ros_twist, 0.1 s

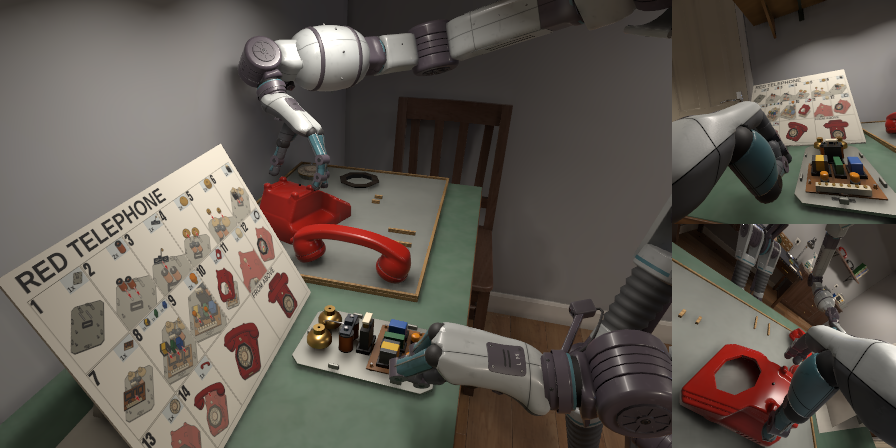R 662 -442 128, 15 14 -98, -53 84 4, 115, tips 21 -9 153, 29 126 154, 6 126 154. L 676 107 55, 40 -60 -70, -81 12 -57, 0, tips 29 -54 100, 26 -59 153, 8 -54 93. Base. Camera 924 523 503, -31 -84 -44, -94 34 1

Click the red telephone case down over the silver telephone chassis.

right_twist: {linear: {x: -0.010, y: 0.001, z: -0.115}, angular: {x: 0.00, y: 0.00, z: 0.00}}
right_gripper: {position: 0.114}
right_thumb: {thumb_x: 0.000, thumb_y: 0.000, thumb_z: 0.000}
right_index: {index_x: 0.000, index_y: 0.000, index_z: 0.000}
right_middle: {middle_x: 0.000, middle_y: 0.000, middle_z: 0.000}
left_twist: {linear: {x: 0.000, y: 0.000, z: 0.000}, angular: {x: 0.00, y: 0.00, z: 0.00}}
left_gripper: {position: 0.000}
left_thumb: {thumb_x: 0.000, thumb_y: 0.000, thumb_z: 0.000}
left_index: {index_x: 0.000, index_y: 0.000, index_z: 0.000}
left_middle: {middle_x: 0.000, middle_y: 0.000, middle_z: 0.000}
cmd_vel: {linear: {x: 0.000, y: 0.000}, angular: {z: 0.00}}
